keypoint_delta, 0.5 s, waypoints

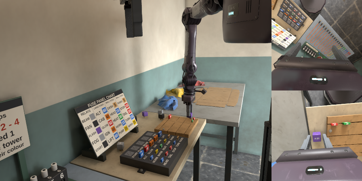R 309 461 1236, 0 100 0, -46 0 -89, 42. L -4 -18 536, 0 100 0, 16 0 -99, 110. Base. Camera 498, -1 24 97, 100 5 0

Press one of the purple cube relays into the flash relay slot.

R500490500480501462518501536 L500500499500500501500500501 B500500500
